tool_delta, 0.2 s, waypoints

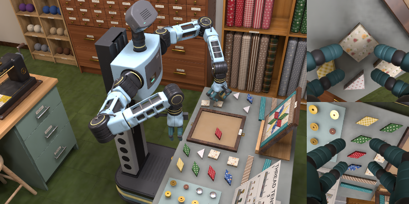R 4 987 945, 0 100 0, 12 0 99, 30, tips 19 -23 131, 19 23 131, -19 23 131, -19 -23 131. L 265 1207 1410, 0 100 -1, -92 0 -38, 33, tips 19 25 109, 19 -24 109, -19 -24 110, -19 25 110. Base. Camera 1250, -6 64 76, 100 10 0

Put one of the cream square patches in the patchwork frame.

R500500500500500500501t500500500i500500500m500500500r500500500 L499500503500500500500t500501501i500499501m500499500r500501500 B500500500
